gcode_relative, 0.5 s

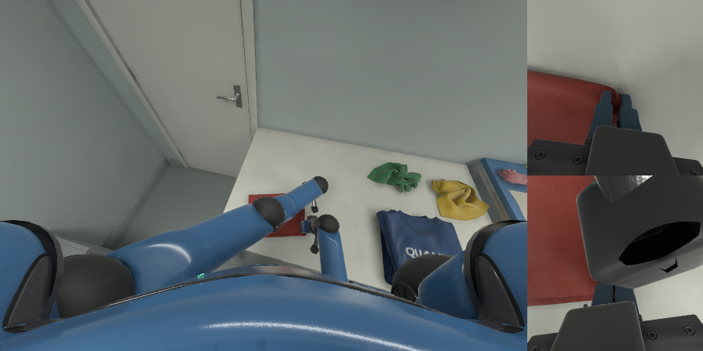R 337 -192 820, 22 15 -96, 3 -99 -14, 7. L 509 -191 820, 27 14 -95, 4 -99 -13, 12. Base. Head 0 57. Camera 98 1 1652, 54 0 -84, 0 -100 0

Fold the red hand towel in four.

T1 G91 G1 X-0.1 Y7.0 Z24.9 A-1.5 B-0.1 C0.0 S3.4
T2 G91 G1 X-0.3 Y7.4 Z25.4 A-2.6 B0.5 C-0.5 S7.1
